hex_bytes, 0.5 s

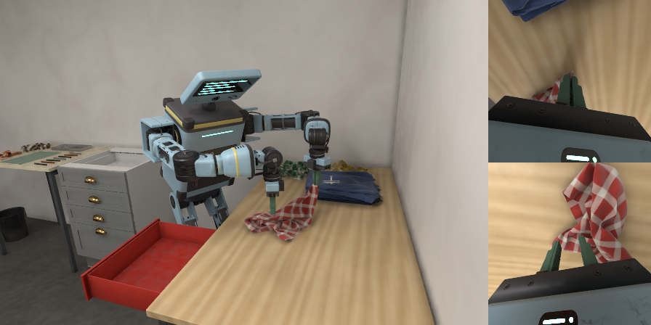R 86 516 1079, 0 100 0, 6 0 100, 34. L 295 483 1247, 1 100 0, 61 -1 -79, 3. Base. Camera 1448, -1 29 96, 100 5 0

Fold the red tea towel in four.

5EC9AE97181A7EEC0FB02800800800800800800FF4800800800
